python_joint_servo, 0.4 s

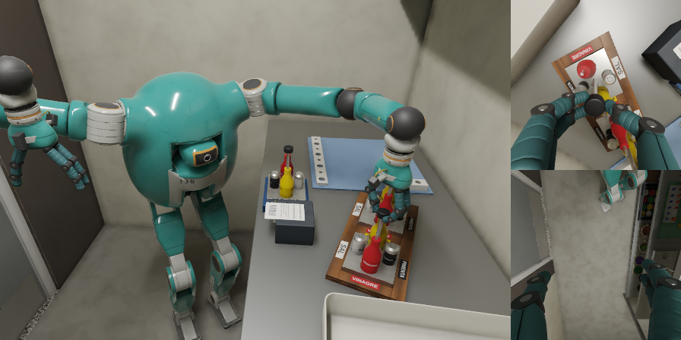R joints 116 126 -59 130 127 -107 -22, 270 -387 286, 0 0 -100, 50 87 0, 126, tips 0 -75 146, 12 74 147, -12 74 147. L joints 106 62 -61 66 -90 103 -146, 615 301 180, -1 0 -100, -100 -9 1, 20, tips 0 19 145, 12 -18 146, -12 -18 146. Torso joints 409. Base. Camera 1045 -288 707, -75 41 -53, 48 88 0
right.servo_j([2.028, 2.194, -1.027, 2.262, 2.209, -1.876, -0.379])
right.gripper.move(0.126)
right.move_thumb(0.000, -0.075, 0.146)
right.move_index(0.012, 0.074, 0.147)
right.move_middle(-0.012, 0.074, 0.147)
left.servo_j([1.849, 1.088, -1.071, 1.157, -1.565, 1.802, -2.551])
left.gripper.move(0.020)
left.move_thumb(0.000, 0.019, 0.145)
left.move_index(0.012, -0.018, 0.146)
left.move_middle(-0.012, -0.018, 0.146)
torso.move(0.409)
base.move(0.000, 0.000, 0.000)

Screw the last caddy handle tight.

left.servo_j([1.846, 1.090, -1.070, 1.161, -1.565, 1.799, -2.611])
left.gripper.move(0.025)
left.move_thumb(0.000, 0.022, 0.145)
left.move_index(0.012, -0.021, 0.146)
left.move_middle(-0.012, -0.021, 0.146)
